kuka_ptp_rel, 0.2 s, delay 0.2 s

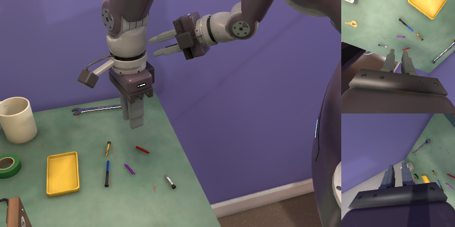R joints 7 4 96 59 -19 -44 -74, 551 -199 213, 89 12 -44, -45 10 -89, 22. L joints -22 54 8 84 -1 34 -99, 491 15 160, 0 1 -100, 86 -52 -1, 22. Torso joints 831. Camera 166 476 614, 36 -70 -62, -89 -46 1

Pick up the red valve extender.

R: PTP_REL {A1 5.58, A2 15.47, A3 -10.99, A4 2.54, A5 -12.60, A6 -17.15, A7 -16.47}
L: PTP_REL {A1 -1.88, A2 7.11, A3 -0.85, A4 -6.78, A5 -0.03, A6 0.68, A7 -19.64}
SET_torso({t1 1.6})
